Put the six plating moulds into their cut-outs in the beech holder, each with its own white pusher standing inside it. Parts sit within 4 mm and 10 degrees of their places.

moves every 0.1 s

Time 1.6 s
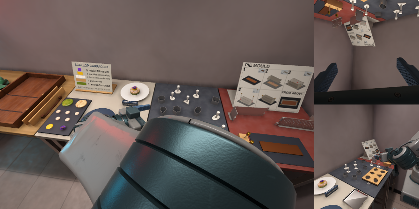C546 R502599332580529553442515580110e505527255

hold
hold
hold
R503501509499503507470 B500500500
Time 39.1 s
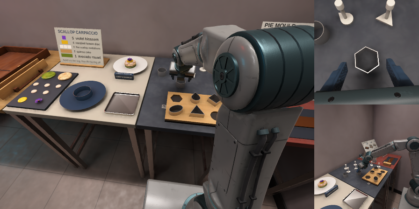C546 R532609401512585552597501477072e534525289

hold
R501509505
R502517510500499500500
R502519512
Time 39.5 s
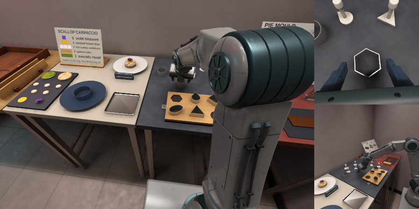C546 R532613403511585552598500478072e534526292

R502514508
R501508505
R501506503
hold
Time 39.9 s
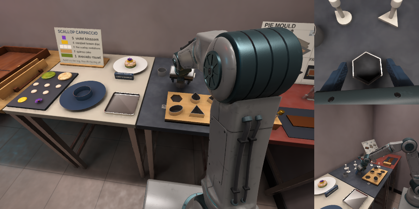C546 R533617405511585552598500478072e533527296

hold
hold
R500500500500500500460
R500500501500500500460
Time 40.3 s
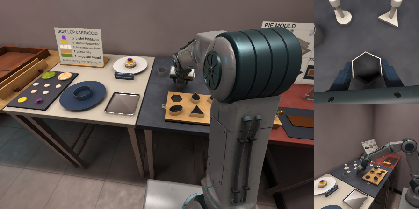C546 R533617405511585552598500478051e533527296

R500500501500500500460
R500500500500500500490
R499494499500498500490
R499483498500495500490
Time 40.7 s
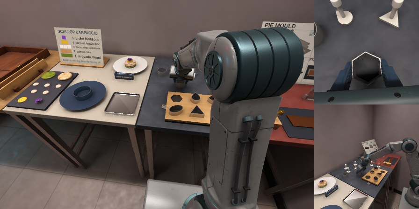C546 R532615405510585552598500480049e533527296

R497474492500491500500
R495472482500486500500
R491478472500483500500
R490486465500482500500
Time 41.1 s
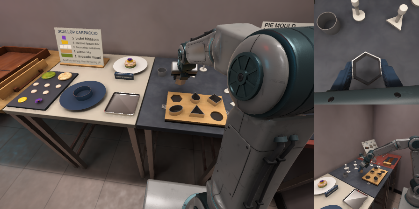C546 R530606399501585553600500497049e538523286

R489494462500483500500
R489498462500483500500
R489502462500482500500
R489506463499482500500
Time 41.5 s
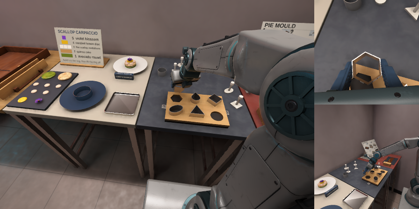C546 R525605381486584552597500525049e541520272

R491509469499485500500
R494512479499490500500
R497511489500494500500
R499506496
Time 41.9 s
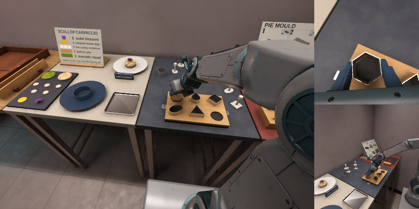C546 R523609373480585549593500538049e542520266

hold
hold
R500502500500499500500
R500505499
R501506499
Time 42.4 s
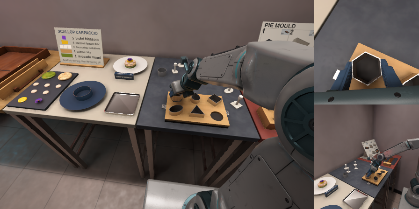C546 R523610373479585549592500539049e542520266

R500505500
R500507500
R500509500
R500507499
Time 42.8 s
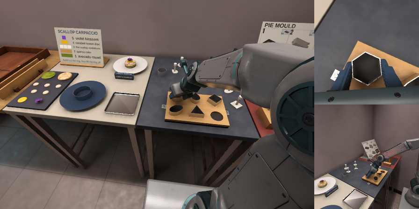C546 R523613373479585549592500539049e542520268

hold
R500502500499499500500
hold
hold
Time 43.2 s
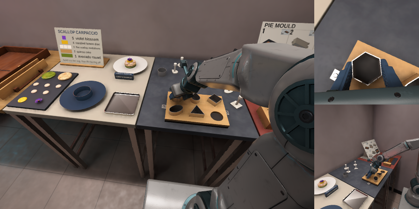C546 R523614373479585549592501539049e542520268

R500502500500500500510
hold
hold
hold
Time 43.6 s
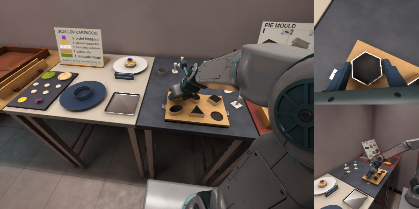C546 R523614373479585549592501539059e542520268

R500497500
R500487500
R499477504500501500514
R495476520500502500500
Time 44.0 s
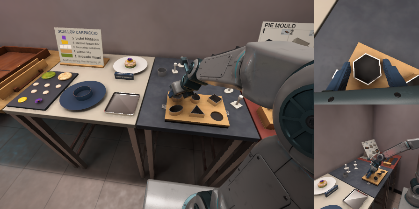C546 R523609374479585549592501539071e542520267

R490482538500503500500
R486492549500504500500
R486497550500505500500
R486499551501504500500
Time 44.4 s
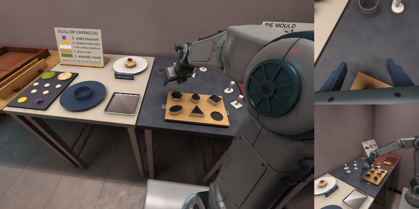C546 R518605391482585549594501534073e540522281

R486500552501504500500
R485500551501504500500
R486501550501504500500
R487504547501504500500
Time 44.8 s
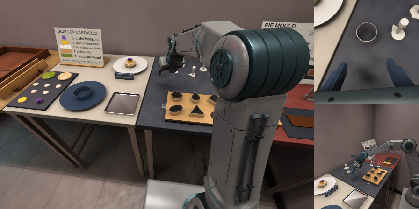C546 R512605412485585551596500529073e535528299

R488507543501504500500
R491510532
R495510520501502500500
R498506509
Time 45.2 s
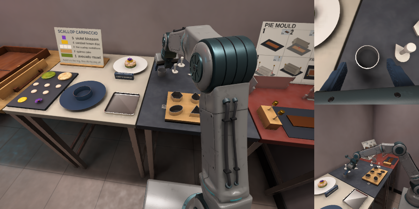C546 R508609426487585552597500525073e531536312

hold
hold
hold
hold
R500509505
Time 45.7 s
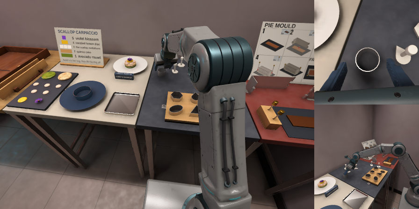C546 R508609427487584552597500524073e531536312

R499517511
R498519512
R498513509
R499507505
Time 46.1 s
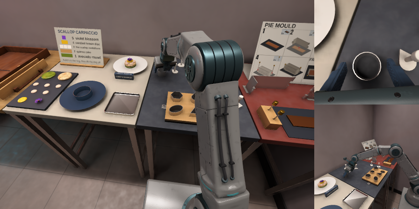C546 R507615431487584552597500524073e530539317

R500505504
R500502502
hold
hold
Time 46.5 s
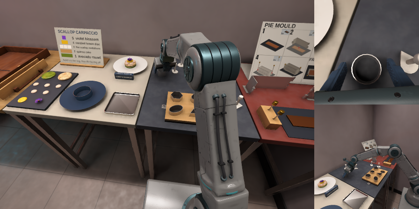C546 R507617432487584552597500524073e530540318

R500500500500500500460
R500500500500500500460
R500500500500500500460
R500500500500500500490
R500492499500500500490
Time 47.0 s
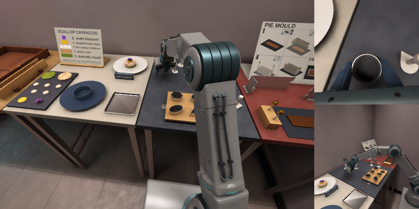C546 R507617432487584552597500524050e530540318

R501479498500500500490
R507468490
R515464477500499500500
R523472465
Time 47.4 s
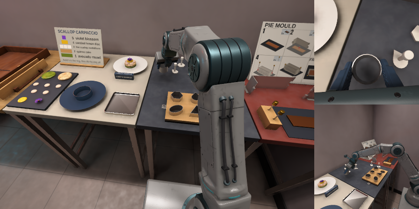C546 R510606428487584552597500525050e532536312

R529484457499498500500
R531495454499498500500
R532499453
R531500452500499500500
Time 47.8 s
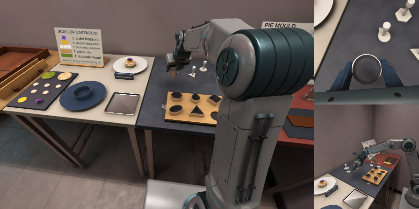C546 R522602409485584552596500527050e539526295

R532501452499498500500
R532500452499498500500
R531500453
R531500452500498500500
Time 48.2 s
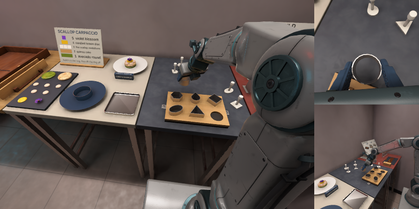C546 R535602390484584552596500529050e543521277

R532501452
R532500453499498500500
R532500453
R532500453499499500500
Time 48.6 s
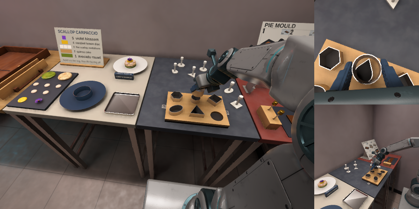C546 R547602373483584551595500531050e543520260

R531501452500498500500
R530505455
R528511458499499500500
R522516468499499500500e503503483
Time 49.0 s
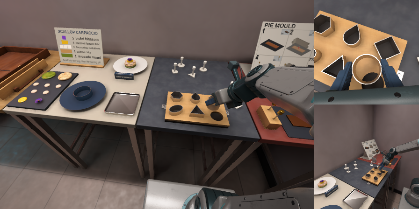C546 R561604352482584551594500533050e542521245

R513519481
R506516492
R502509498
hold
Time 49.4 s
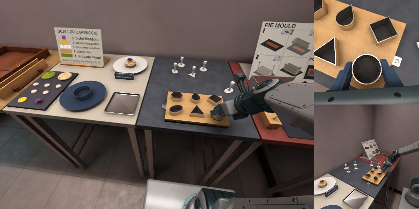C546 R564610346481584551594500534050e543521244

hold
hold
R500501500
R500503501500500499500
R500504501
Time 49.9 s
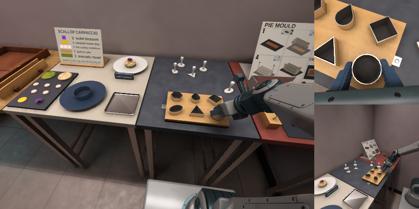C546 R564610347482584551594500534050e543521245

R499505500
R500506499
R500507500
R500505500
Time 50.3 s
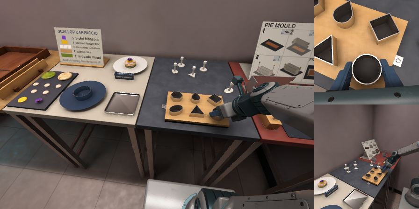C546 R564613347482584550594500534050e544521246

R500502500
hold
hold
R500500500500500500510
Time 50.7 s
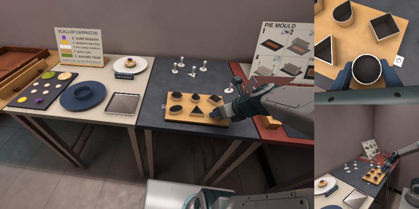C546 R564613347482584551594500534050e544521246

hold
hold
hold
R500494500
R500482500
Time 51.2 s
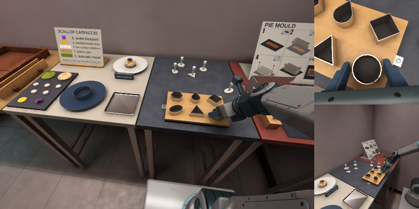C546 R564612346482584550594500534060e544521245

R505473507500503500500
R515471519500507500500
R524478531499509500500
R529488537499509500500
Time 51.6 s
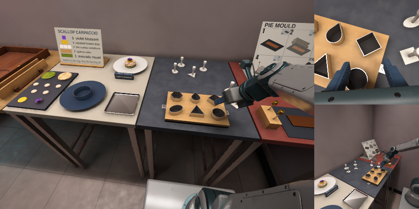C546 R571601355487585551597500525060e543520248

R531495540499510500480
R532499541499510500500
R532500541500510500500
R532500541500510500500
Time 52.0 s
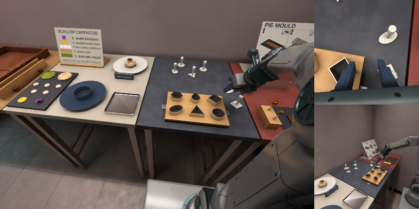C546 R584601372494586551599500511040e547520267

R531500540500510500500
R528502537499509500500
R523504531500508499500
R516505523500505499500
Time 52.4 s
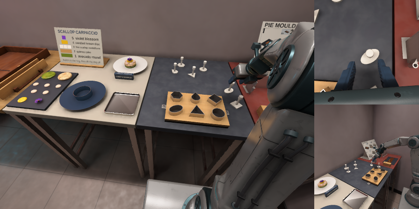C546 R594602386500586551600500499040e551523284

R508504513501503500500
R503502505
hold
hold
hold
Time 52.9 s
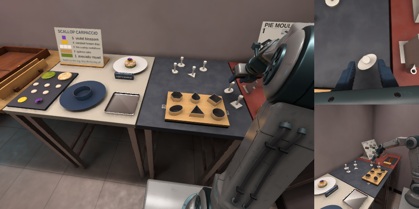C546 R596603389501586551600501497040e552524287

R500508505
R500517510500499500500
R500519512
R500513508
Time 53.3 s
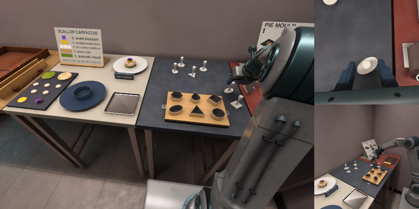C546 R596608392500586551600501498040e553526291

R499508505
R499506503
hold
hold
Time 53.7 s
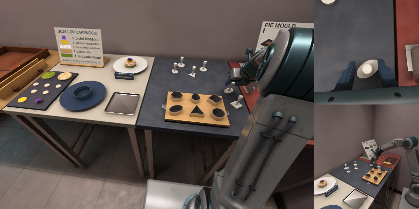C546 R595611393500586551600501498040e553526294

R501500500500500500460
hold
hold
hold
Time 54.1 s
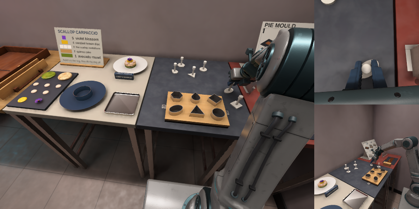C546 R596611394500586551600501498016e553526294

R500497500
R499487500
R497474498500501499500
R489463494
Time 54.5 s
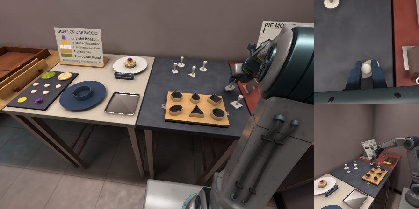C546 R595606393501586551600500498016e552525292

R479460488500502500500
R467470482
R458484477500502500500
R453494475
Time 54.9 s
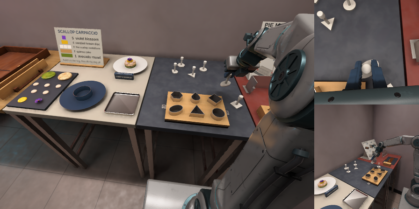C546 R580593385503586552600500495016e547521278

R453498474499502500500
R453500474499502501500
R453501474
R453500474500501500500
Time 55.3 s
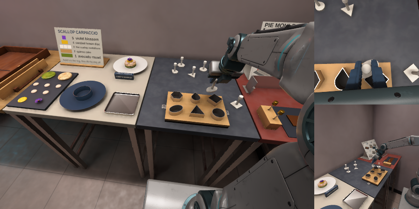C546 R561593374504586551600500493016e545520262

R453500474500502500500
R452500474
R453500474499502501500
R453500474
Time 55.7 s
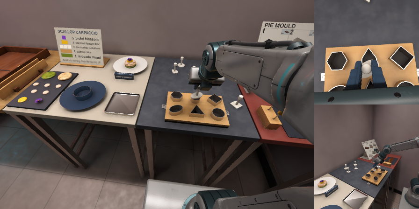C546 R541593363505586551599500490016e543520249

R453501475500502500500
R456504476500502500500
R460507479
R472511485
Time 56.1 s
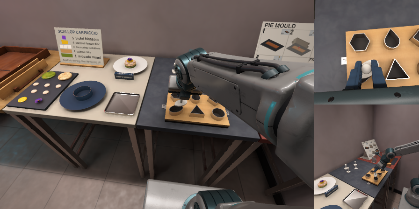C546 R524595354506586551599500488016e542522242

R484513491
R493510496
R498503499500501500500
R500500500
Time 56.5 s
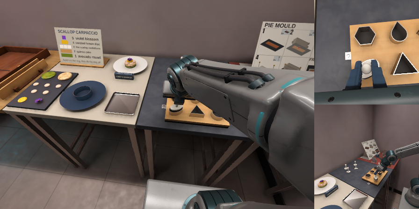C546 R521598352506586551599500487016e541522241

R501500500500500500500
hold
hold
R499502500
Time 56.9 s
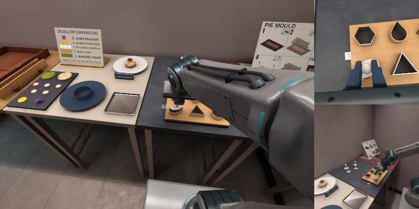C546 R521598352506586551599500487016e541522241

R499504500499499501500
R499505500
R500507500
R500513499
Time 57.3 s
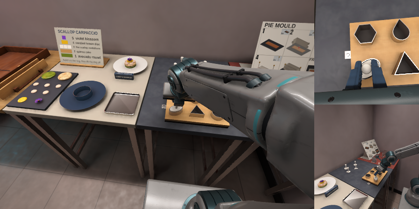C546 R521601352505586550599501488016e541521242

R500518500
R500518500
R500514500
R500508499
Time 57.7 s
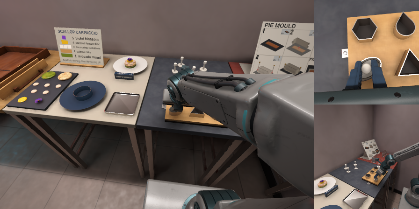C546 R521608352505587550599501488016e540521245

hold
hold
R500500500499500500511
hold
